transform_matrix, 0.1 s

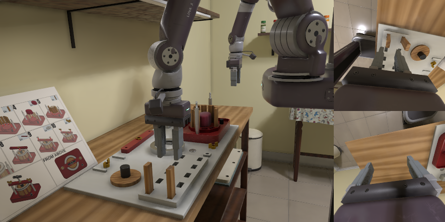R 323 -432 1029, 0 0 -100, 0 100 0, 94. L 322 425 983, 1 0 -100, 100 -1 1, 32. Base. Camera 80 936 1222, 42 -88 -24, -91 -42 -5
right matrix: -1.000 0.000 -0.002 0.323 0.000 1.000 0.001 -0.432 0.002 0.001 -1.000 1.029; gripper: 0.094
left matrix: 0.005 1.000 0.006 0.322 1.000 -0.005 -0.004 0.425 -0.003 0.007 -1.000 0.983; gripper: 0.032
base: 0.000 0.000 0.000

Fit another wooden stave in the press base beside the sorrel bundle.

right matrix: -1.000 0.000 -0.001 0.323 0.000 1.000 0.000 -0.432 0.001 0.000 -1.000 1.029
left matrix: 0.006 1.000 0.003 0.315 1.000 -0.006 0.008 0.441 0.008 0.003 -1.000 0.978
base: 0.000 0.000 -0.001
